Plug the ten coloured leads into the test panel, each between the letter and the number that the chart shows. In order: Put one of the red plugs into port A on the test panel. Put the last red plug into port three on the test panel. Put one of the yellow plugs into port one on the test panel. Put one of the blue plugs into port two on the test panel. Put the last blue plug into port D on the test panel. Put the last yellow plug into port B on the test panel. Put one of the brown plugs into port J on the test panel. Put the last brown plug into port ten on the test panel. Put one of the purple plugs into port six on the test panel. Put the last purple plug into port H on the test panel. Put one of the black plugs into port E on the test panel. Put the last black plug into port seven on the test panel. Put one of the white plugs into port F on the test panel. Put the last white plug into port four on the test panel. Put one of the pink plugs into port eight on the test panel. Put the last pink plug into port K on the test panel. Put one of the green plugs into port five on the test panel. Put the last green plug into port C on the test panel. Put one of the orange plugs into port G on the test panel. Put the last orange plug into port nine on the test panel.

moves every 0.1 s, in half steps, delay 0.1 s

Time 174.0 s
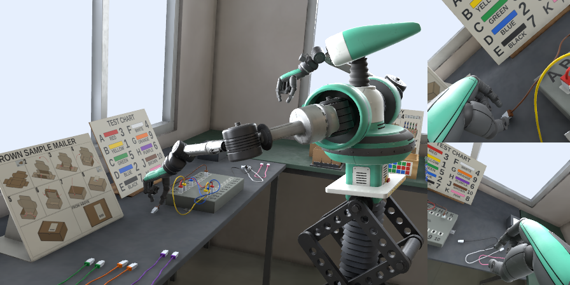C512 R578567796489599490417497555009t515529624i515564625m506544574r490541566l478539560e684550791 L462647691498600505588504453010t515471624i515435625m507457574r490460566l479461560e525574606

R488524519494492501500 L501498504480498512500
R478546534489488505500 L503498508465496520500
R468566546483482506500 L503498510455496525500
R461582558481478508500 L502498512452496528500
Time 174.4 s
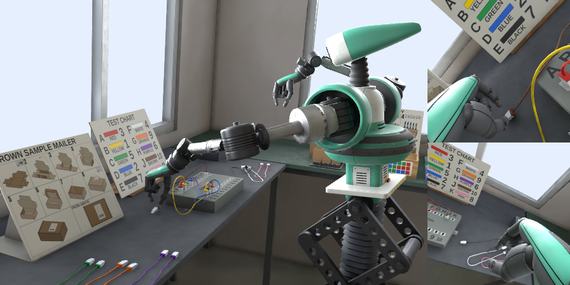C512 R575573801489598484413498550009t515529624i515564625m506544574r490541566l478539560e684550792 L462647691489599488589504454010t515471624i515435625m507457574r490460566l479461560e524574609

R456592563477474509500 L503498510452496528500
R455596567477472509500 L503498508463496522500
R455596567475470509500 L501498504474498515500
R459586557477474509500 L500500502485498508500
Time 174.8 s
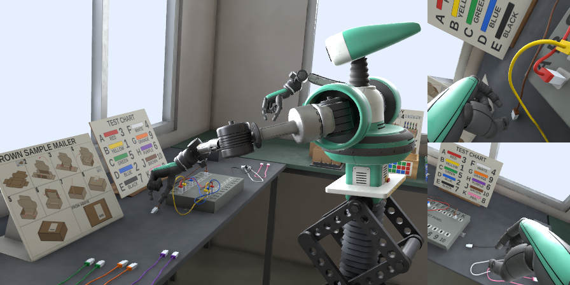C512 R567589811489594468406501535009t515529624i515564625m506544574r490541566l478539560e675561796 L462646692475589462589506455010t515471624i515435625m507457574r490460566l479461560e522576621

R466574546481478508500 L500500500e496492514
R476554533487482506500 Le498492504
R483536522491488505500
R491516511
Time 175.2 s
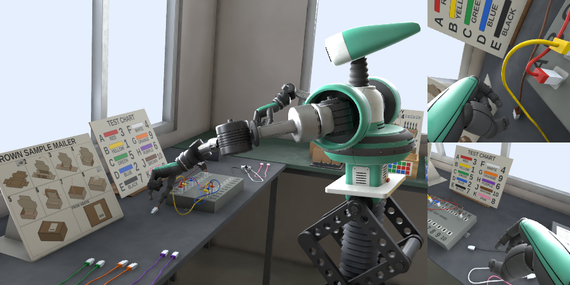C512 R559606821491587451402499517009t515529624i515564625m506544574r490541566l478539560e660576798 L462646692472585456589506455010t515471624i515435625m507457574r490460566l479461560e521575624

hold
R500500500500500500500
hold
hold
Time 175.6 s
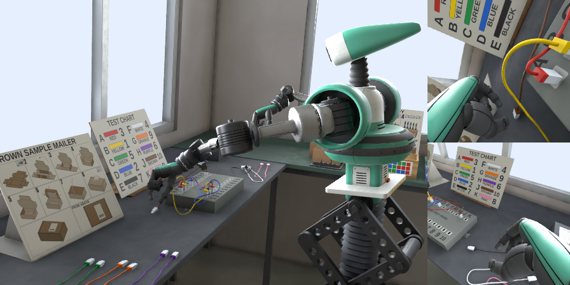C512 R559607822491586450401499516009t515529624i515564625m506544574r490541566l478539560e656578798 L462646692472585456589506455010t515471624i515435625m507457574r490460566l479461560e521575624

L500514500
L500526500502498500500
L502532500
L500530500
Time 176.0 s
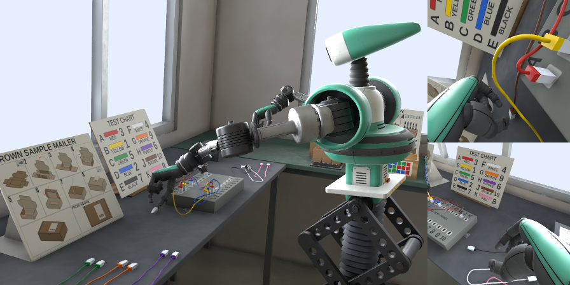C512 R558607822491586450401499516009t515529624i515564625m506544574r490541566l478539560e656578798 L462649692472586456589506455010t515471624i515435625m507457574r490460566l479461560e521577625

L500528500
L500524500
L500514500
hold
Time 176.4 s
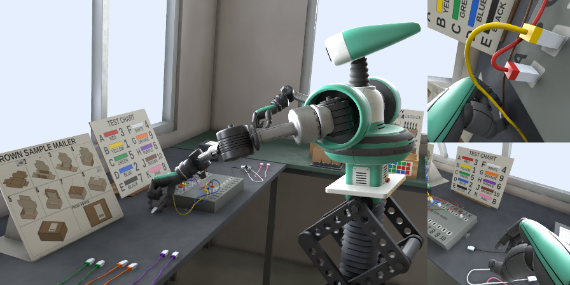C512 R558607822491586450401499516009t515529624i515564625m506544574r490541566l478539560e656578798 L462655692473586456589506456010t515471624i515435625m507457574r490460566l479461560e522579627

hold
L500500500502508496500
L500498500507516495500
L502498500511528491500
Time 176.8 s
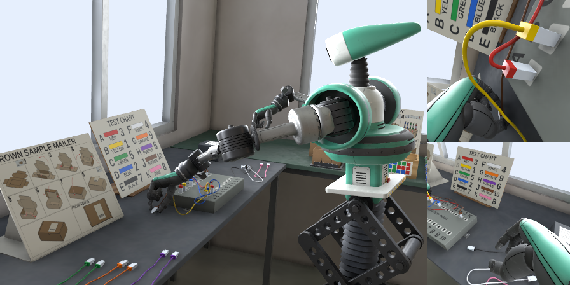C512 R559607822491586450401499516009t515529624i515564625m506544574r490541566l478539560e656578798 L462655692473586457589506454010t514471624i515435625m507457574r490460566l479461560e522579626

L502496500513534490500
L502496500516538488500
L500496502516536488500
L500500500511528491500e504484470
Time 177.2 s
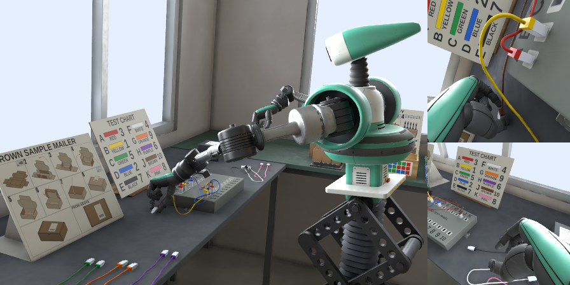C512 R559607822491586450401499516009t515529624i515564625m506544574r490541566l478539560e656578798 L462655693471592473575505434010t515471624i515435625m507457574r490460566l479461560e523577617

L500502502509518493500
L500502500504510497500
hold
hold
